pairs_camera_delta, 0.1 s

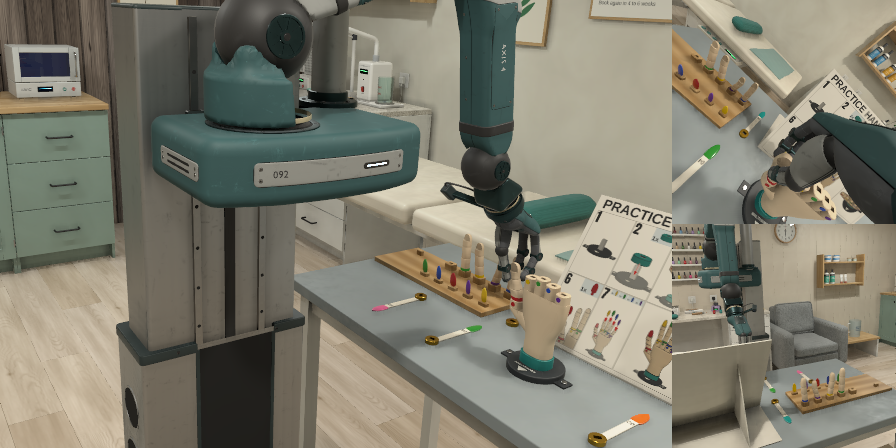R 313 86 1184, -4 95 30, 83 -14 54, 13, tips 16 33 124, 22 61 125, 4 61 124. Base. Camera 587, 5 -95 -31

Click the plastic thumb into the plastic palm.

position x=+0 y=+6 z=+0 rotation rx=-0.3 ry=-0.1 rz=+0.4 grip=-12 thumb thumb_x=+1 thumb_y=+23 thumb_z=-9 index index_x=-2 index_y=-15 index_z=-5 middle middle_x=+0 middle_y=-7 middle_z=-3 | base forward=+0 left=+0 turn_left=+0.0
